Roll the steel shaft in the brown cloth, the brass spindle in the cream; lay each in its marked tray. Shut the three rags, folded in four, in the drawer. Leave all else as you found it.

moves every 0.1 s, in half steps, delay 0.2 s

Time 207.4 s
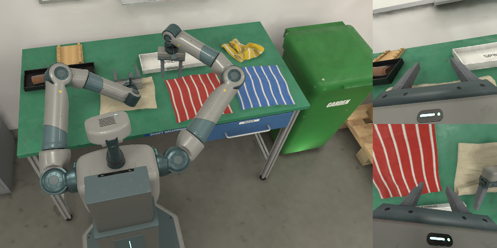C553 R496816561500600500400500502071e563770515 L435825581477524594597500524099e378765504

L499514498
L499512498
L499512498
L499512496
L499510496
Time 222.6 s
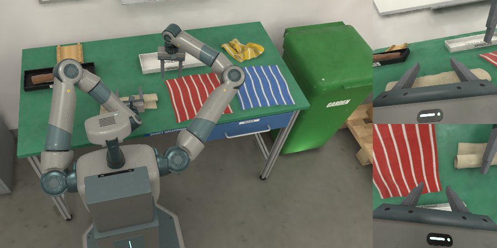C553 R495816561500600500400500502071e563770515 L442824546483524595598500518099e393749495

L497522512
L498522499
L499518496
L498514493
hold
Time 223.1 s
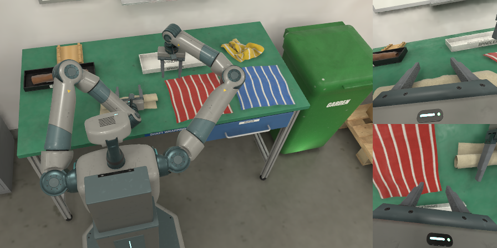C553 R495816561500600500400500502071e563770515 L441828551483524595598500518099e392753497

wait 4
L501500498
hold
hold
L499500498
hold
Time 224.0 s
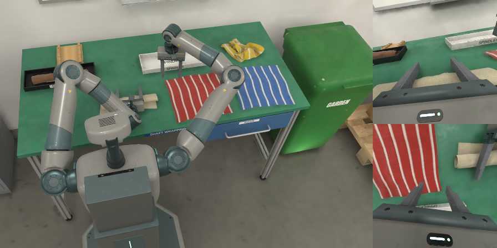C553 R495816561500600500400500502071e563770515 L441830551483524595598500518099e392755498

L500500494
L499500489
L501498484
L502496480
L503496476
L503496474
L503494474
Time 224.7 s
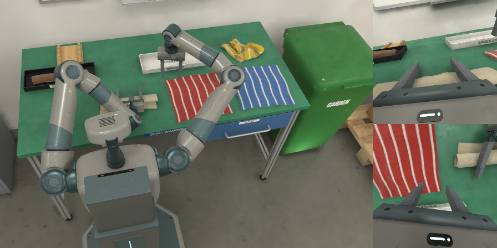C553 R495816561500600500400500502071e563770515 L442830549483525595598499518099e393755498

L503494474
L502494471
L502494471
L503494470
L503494470
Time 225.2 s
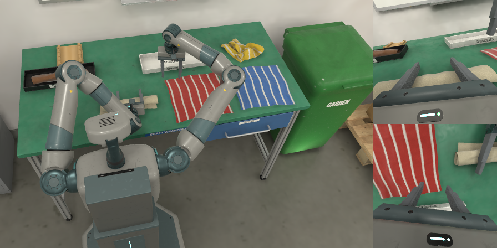C553 R495816561500600500400500502071e563770515 L442829545483524595598499518099e395754498

L503494470
L505494470
L505494470
L505494470
L505494470
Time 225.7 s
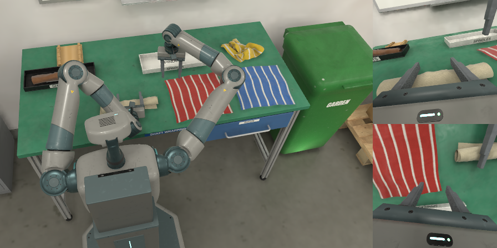C553 R495816561500600500400500502071e563770515 L443828539483524595598499518099e397754498

L503494470
L502494471
L503494474
L503494474
L503494474
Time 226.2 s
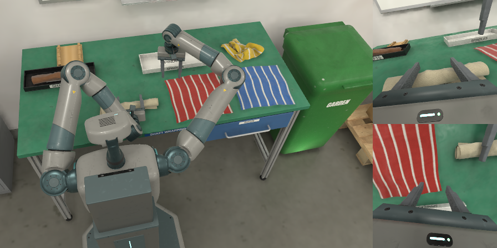C553 R495816561500600500400500502071e563770515 L444827534483524595598500517099e399754497

L503496476
L502498478
L501498482
hold
hold
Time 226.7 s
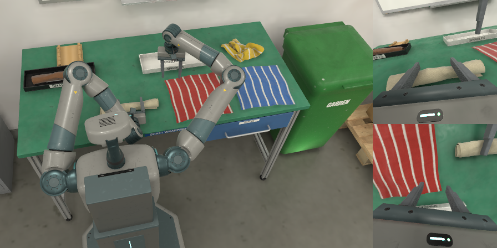C553 R495816561500600500400500502071e563770515 L445827530483524596598500517099e402754497

hold
hold
L499494498e502490492
L498490499e505478485
L497480503e501466475
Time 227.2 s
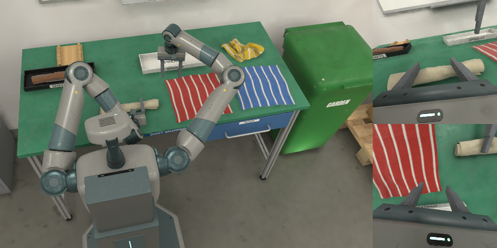C553 R495816561500600500400500502071e563770515 L445827528483524596598500518099e403754497

L496474505e496460472
L495464509e485460473
L495460511
R499498498500502500500 L494456513498500501500
R499498496500504500500 L489458516494502505497
